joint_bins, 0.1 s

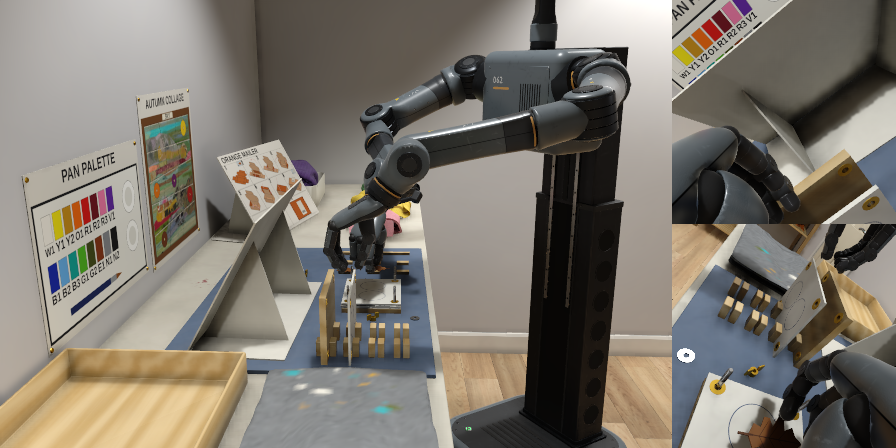R joints 58 36 -83 94 35 -46 53, 576 44 85, -1 -1 -100, 80 60 -1, 17, tips 17 23 107, 26 69 109, 6 44 72, -13 40 65. L joints 65 54 -70 73 86 -42 -2, 728 227 180, 0 0 -100, -84 54 0, 12, tips 17 -33 123, 25 -61 125, 6 -61 125, -14 -61 121. Torso joints 736. Base. Camera 1277 1236 557, -44 -86 -26, -89 46 -2

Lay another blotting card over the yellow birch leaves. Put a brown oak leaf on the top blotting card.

130 121 128 119 131 129 126 44 128 128 128 128 128 128 128 128 128 128 128 128 128 128 128 128 128 128 128 32 128 128 128 128 128 128 128 128 128 128 128 128 128 128 128 128
